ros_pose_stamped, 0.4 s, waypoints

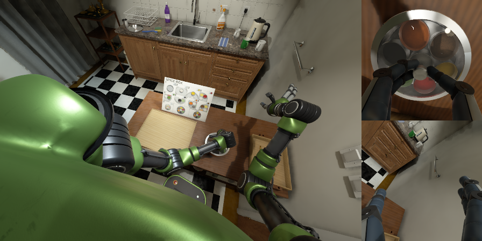R 717 -195 1251, 96 -3 -29, 24 -45 86, 126, tips 0 -75 146, 12 74 147, -12 74 147. L 511 -49 867, 0 -2 -100, 91 42 -1, 14, tips 0 16 144, 12 -13 146, -12 -18 146. Base. Camera 89 34 1729, 45 25 -86, 49 -87 0
right_pose: {position: {x: 0.7172, y: -0.1948, z: 1.2510}, orientation: {x: 0.688, y: 0.412, z: 0.502, w: 0.323}}
right_gripper: {position: 0.1261}
right_thumb: {thumb_x: 0.0000, thumb_y: -0.0749, thumb_z: 0.1456}
right_index: {index_x: 0.0115, index_y: 0.0737, index_z: 0.1467}
right_middle: {middle_x: -0.0115, middle_y: 0.0737, middle_z: 0.1467}
left_pose: {position: {x: 0.5114, y: -0.0492, z: 0.8668}, orientation: {x: 0.538, y: 0.843, z: -0.012, w: 0.005}}
left_gripper: {position: 0.0143}
left_thumb: {thumb_x: 0.0000, thumb_y: 0.0162, thumb_z: 0.1441}
left_index: {index_x: 0.0115, index_y: -0.0130, index_z: 0.1459}
left_middle: {middle_x: -0.0115, middle_y: -0.0175, middle_z: 0.1462}
base: {forward: 0.0000, left: 0.0000, turn_left: 0.000}

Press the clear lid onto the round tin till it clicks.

right_pose: {position: {x: 0.7189, y: -0.1957, z: 1.2503}, orientation: {x: 0.689, y: 0.412, z: 0.502, w: 0.322}}
right_thumb: {thumb_x: 0.0000, thumb_y: -0.0748, thumb_z: 0.1456}
right_index: {index_x: 0.0115, index_y: 0.0736, index_z: 0.1468}
right_middle: {middle_x: -0.0115, middle_y: 0.0736, middle_z: 0.1468}
left_pose: {position: {x: 0.5096, y: -0.0498, z: 0.8702}, orientation: {x: 0.538, y: 0.843, z: -0.014, w: 0.001}}
left_gripper: {position: 0.0000}
left_thumb: {thumb_x: 0.0000, thumb_y: -0.0034, thumb_z: 0.1361}
left_index: {index_x: 0.0115, index_y: 0.0032, index_z: 0.1397}
left_middle: {middle_x: -0.0115, middle_y: 0.0001, middle_z: 0.1402}
base: {forward: 0.0001, left: -0.0001, turn_left: 0.000}
